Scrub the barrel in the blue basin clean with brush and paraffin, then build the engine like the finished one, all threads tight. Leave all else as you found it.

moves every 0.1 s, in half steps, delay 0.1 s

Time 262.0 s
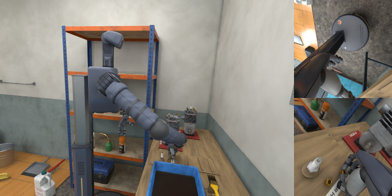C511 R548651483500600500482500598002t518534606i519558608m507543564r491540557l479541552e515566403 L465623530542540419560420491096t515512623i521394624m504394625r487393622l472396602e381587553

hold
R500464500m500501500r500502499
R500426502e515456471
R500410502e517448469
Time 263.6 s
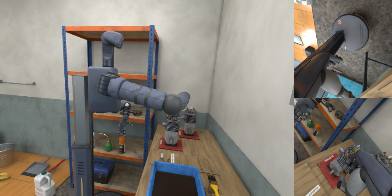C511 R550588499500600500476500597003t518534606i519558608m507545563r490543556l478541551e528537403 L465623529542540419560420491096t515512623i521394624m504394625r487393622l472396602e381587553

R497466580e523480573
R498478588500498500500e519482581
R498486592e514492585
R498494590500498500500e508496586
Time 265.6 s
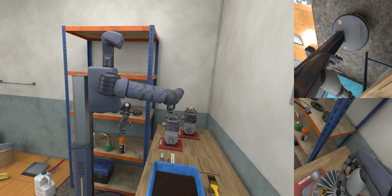C511 R551587544500600500473500596003t518534606i519558608m507545563r490543556l478541551e531536448 L465623530542540419560420491096t515512623i521394624m504394625r487393622l472396602e381587553

hold
hold
R500502498500530500500
R502502498500560500500
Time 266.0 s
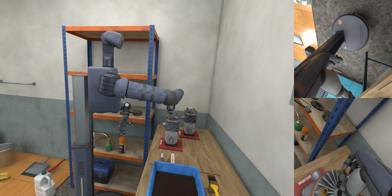C511 R551589544500600500473500596003t518534606i519557608m507545563r490543556l478541551e531537448 L465623530542540419560420491096t515512623i521394624m504394625r487393622l472396602e381587553

R500502498500572500500t500507497i501491496
R500502498500574500500e505488482
R500502500500574500500i501492496
R500502500500576500500
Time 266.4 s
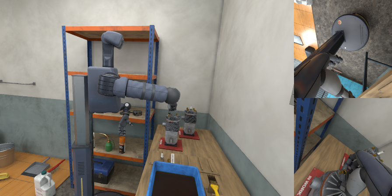C511 R551589544500600500530500596003t518534606i518557608m507545563r490543556l478541551e533533442 L465624530542540419560420491096t515512623i521394624m504394625r487393622l472396602e381587553

R500502500500582500500
R498502500500588502500
R498502500498596502500t501506497
R498502500498604500500
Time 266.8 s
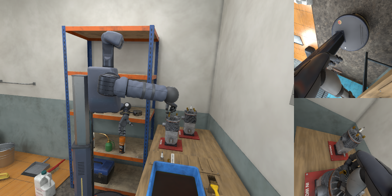C511 R551589543500600501580500559003t518534606i518557608m507545563r490543556l478541551e532532446 L465623529542540419560420491096t515512623i521394624m504394625r487393622l472396602e381587553

R498502500498608500500
R498502502498608500500t500506497i501493496e462510598
R498502502498578500500t500503499i501497499
Rt500499500i500501500
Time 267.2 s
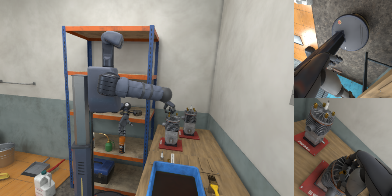C511 R551589543500600500599500486003t517534606i518557608m507545563r490543556l478541551e527535463 L465623529542540419560420491096t515512623i521394624m504394625r487393622l472396602e381587553

R500502502500476502500t501498500i500502500
R502502500500426502500t501496501i500503500e529490437
R502500498498398500500t500495501i499504499
R500498498500392500500t500496500i499505500m500499504r500498502l500499502
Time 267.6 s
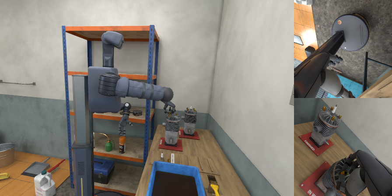C511 R551589544500600500599500515007t518530607i518560608m507545563r490543556l478541551e528534461 L465624530542540419560420492096t515512623i521394624m504394625r487393622l472396602e381587553

R498498500500394502500t499499499m500498507r500498506l500499503e521488419
R500500500500400502500t500501499i500502500m500498508r500500505l501497504e513484439
R500498502502408500500t500502500m500500506r500500503l501499505e508486456
R500500502502418500500m500500504r500500502
